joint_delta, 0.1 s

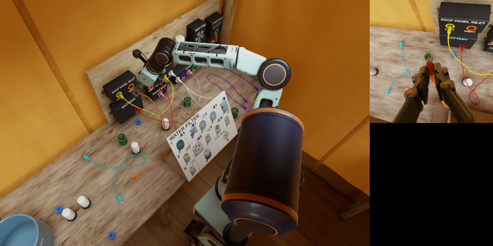R joints 73 37 96 102 -39 54 5, 567 17 452, 45 21 -87, 41 -91 -1, 12. Torso joints 422. Base. Camera -60 385 1229, 39 -41 -82, -72 -70 1

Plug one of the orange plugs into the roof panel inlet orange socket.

R463488401529452409575488 B500500500
